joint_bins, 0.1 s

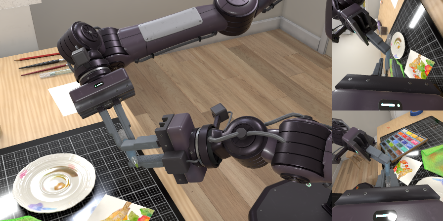R joints 70 -15 61 26 -43 -101 -43, 677 -6 148, -11 81 -58, 96 -6 -27, 12. L joints 44 36 -47 91 -28 -14 -35, 678 38 148, 69 -63 -36, -24 26 -93, 25. Torso joints 625. Camera 843 533 622, -34 -73 -59, -91 42 0

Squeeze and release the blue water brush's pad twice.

128 128 128 128 128 128 128 18 128 128 128 128 128 128 128 57 128
